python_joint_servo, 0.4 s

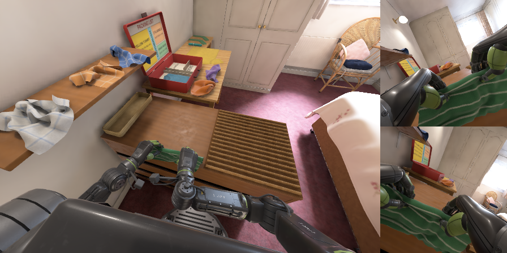R joints 28 6 -87 110 -36 -90 93, 361 112 759, 46 26 -85, 89 -9 45, 1, tips 16 43 121, 20 60 125, 4 57 124, -12 56 121, -27 62 109. L joints -35 36 0 125 35 -5 8, 372 223 764, 58 -37 -72, -76 8 -65, 0, tips 16 -39 124, 20 -56 124, 5 -50 125, -13 -49 122, -28 -52 109. Torso joints 344. Base. Head 12 50. Camera 95 18 1309, 63 13 -77, 21 -98 0
right.servo_j([0.497, 0.111, -1.525, 1.919, -0.628, -1.579, 1.623])
right.gripper.move(0.001)
right.move_thumb(0.016, 0.043, 0.121)
right.move_index(0.020, 0.060, 0.125)
right.move_middle(0.004, 0.057, 0.124)
right.move_ring(-0.012, 0.056, 0.121)
right.move_little(-0.027, 0.062, 0.109)
left.servo_j([-0.615, 0.625, -0.003, 2.179, 0.604, -0.095, 0.133])
left.gripper.move(0.000)
left.move_thumb(0.016, -0.039, 0.124)
left.move_index(0.020, -0.056, 0.124)
left.move_middle(0.005, -0.050, 0.125)
left.move_ring(-0.013, -0.049, 0.122)
left.move_little(-0.028, -0.052, 0.109)
torso.move(0.344)
base.move(0.000, 0.000, 0.000)
head.move(0.208, 0.872)

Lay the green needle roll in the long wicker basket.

right.servo_j([0.527, 0.107, -1.486, 1.966, -0.562, -1.606, 1.585])
right.gripper.move(0.000)
right.move_thumb(0.018, 0.058, 0.115)
right.move_index(0.020, 0.048, 0.121)
right.move_middle(0.004, 0.052, 0.122)
right.move_ring(-0.012, 0.055, 0.120)
left.servo_j([-0.565, 0.596, 0.059, 2.265, 0.609, -0.342, 0.183])
left.move_thumb(0.018, -0.063, 0.113)
left.move_index(0.021, -0.045, 0.120)
left.move_middle(0.004, -0.044, 0.122)
left.move_little(-0.027, -0.051, 0.109)
head.move(0.206, 0.872)
